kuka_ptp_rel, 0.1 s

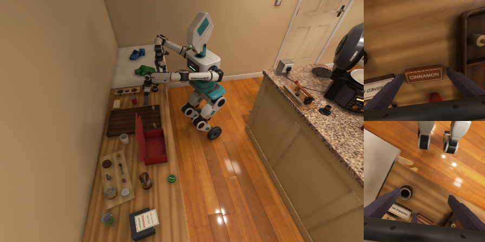R joints 124 23 -96 88 -59 98 -114, 433 -83 188, 0 0 -100, 0 100 0, 128. L joints 103 -9 -113 39 114 -71 18, 635 -51 25, 23 -12 -97, 45 89 0, 117. Torso joints 209. Base. Camera 966 1237 1090, -33 -60 -73, -86 51 -3

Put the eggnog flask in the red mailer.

L: PTP_REL {A1 -0.16, A2 0.02, A3 -0.03, A4 0.07, A5 -0.10, A6 0.15, A7 0.05}
L: GRIP(95.0)
